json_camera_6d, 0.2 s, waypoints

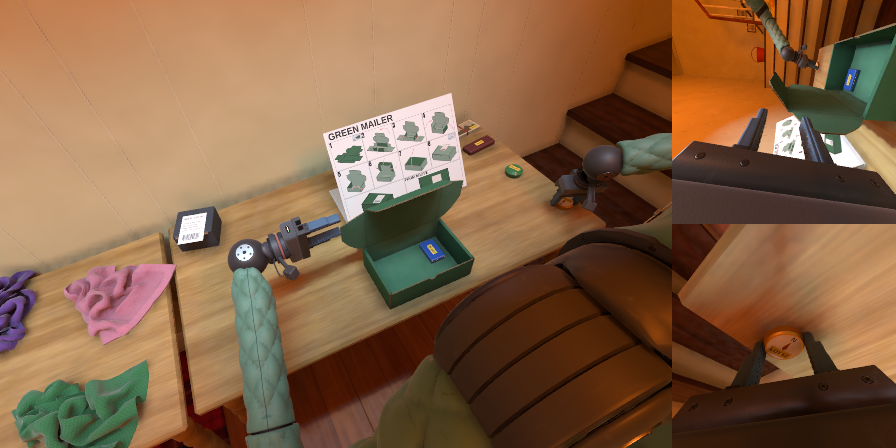R 693 -69 1115, 10 41 91, -99 6 9, 53. L -3 5 854, 92 -35 18, 4 54 84, 46. Base. Camera 1659, -11 -66 -75
{"right": {"position": [0.693, -0.069, 1.115], "rotation": [0.016, 0.911, -0.412, -0.995, 0.056, 0.085], "gripper": 0.053}, "left": {"position": [-0.003, 0.005, 0.854], "rotation": [0.387, 0.767, -0.512, 0.041, 0.541, 0.840], "gripper": 0.046}, "base": [0.000, 0.000, 0.000]}

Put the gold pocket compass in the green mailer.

{"right": {"position": [0.691, -0.077, 1.105], "rotation": [0.016, 0.910, -0.413, -0.995, 0.056, 0.085], "gripper": 0.047}, "left": {"position": [-0.003, 0.005, 0.854], "rotation": [0.387, 0.767, -0.512, 0.040, 0.541, 0.840], "gripper": 0.046}, "base": [0.000, 0.000, 0.000]}
